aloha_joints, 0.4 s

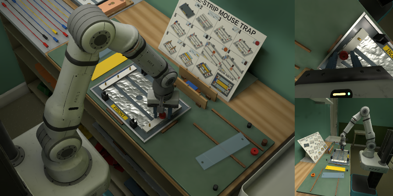R joints 8 18 130 0 31 125, 443 -52 54, 0 0 -100, -73 68 0, 39. Torso joints 486. Base. Camera -121 -663 1181, 39 49 -78, 77 -63 -1
[0.135, 0.321, 2.274, -0.003, 0.549, 2.186, 0.36, 0.486, 0.000, 0.000, 0.000]

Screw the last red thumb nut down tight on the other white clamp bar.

[0.180, 0.297, 2.218, -0.003, 0.629, 2.001, 0.32, 0.486, 0.000, 0.000, 0.000]
